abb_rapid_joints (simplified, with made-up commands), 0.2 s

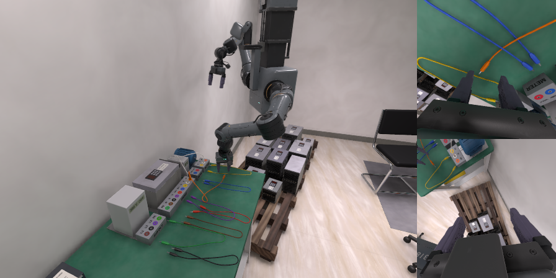R joints -1 141 47 138 -53 48 145, 312 -185 483, 18 5 -98, 61 -79 7, 94. L joints 80 61 -109 120 -58 -10 50, 354 242 74, -1 -21 -98, 100 -7 0, 50. Torso joints 510. Base. Camera 605 1297 817, -14 -88 -45, -99 17 -2
T_ROB_R: MoveAbsJ [-0.5,141.0,46.6,138.1,-53.1,48.5,145.5], v10, fine, tool0;
T_ROB_R: g_MoveTo 94.0;
T_ROB_L: MoveAbsJ [80.2,61.4,-108.7,120.3,-58.3,-10.1,49.9], v10, fine, tool0;
T_ROB_L: g_MoveTo 50.4;
Set_torso [509.9];
Set_base [0.0,0.0,0.0];

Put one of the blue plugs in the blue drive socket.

T_ROB_L: MoveAbsJ [81.7,62.1,-107.6,121.8,-60.4,-8.9,51.3], v80, fine, tool0;
Set_base [0.1,0.1,0.0];
